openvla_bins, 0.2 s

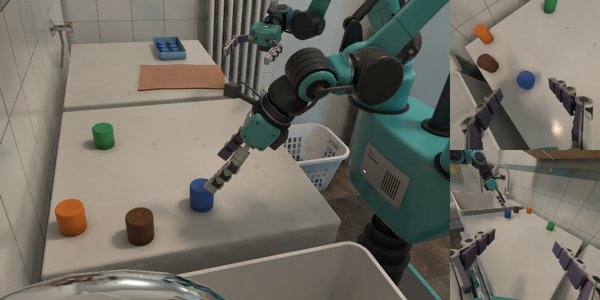R 57 -262 1071, -49 64 -59, -87 -29 40, 116. L -13 38 738, -58 61 54, 21 -53 82, 98. Camera 534, 5 -84 -54

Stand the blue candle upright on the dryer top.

128 128 128 128 128 128 255 127 129 129 128 128 128 215
